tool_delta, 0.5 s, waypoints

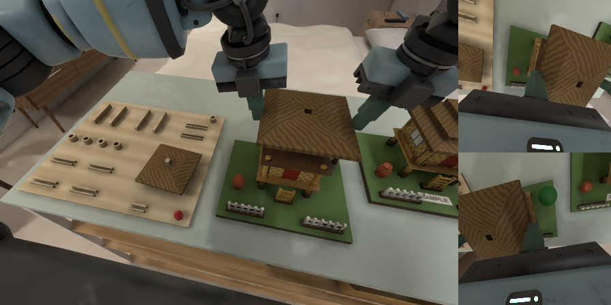R 239 250 273, -11 99 11, 98 13 -17, 0. L 57 257 308, 23 97 7, 96 -22 -20, 0. Base. Head 11 51. Camera 461, 0 78 63, 100 0 0

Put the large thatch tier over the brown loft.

R497496517503500499501 L497502517498500500501 B500500500
